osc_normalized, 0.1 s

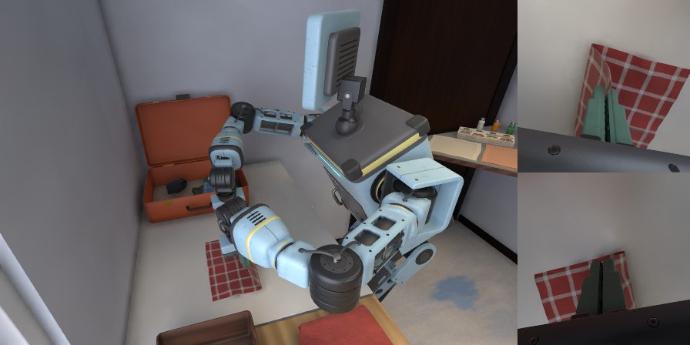R 489 -104 95, -12 -23 -97, -99 0 12, 2. L 488 128 97, -13 -7 -99, 99 0 -13, 2. Base. Camera 584 747 773, -20 -84 -50, -97 25 -3

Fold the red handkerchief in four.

[0.073, 0.002, -0.024, 0.000, 0.052, 0.005, 1.00, 0.074, 0.003, -0.032, -0.004, 0.050, 0.001, 1.00, 0.000, 0.000, 0.000]
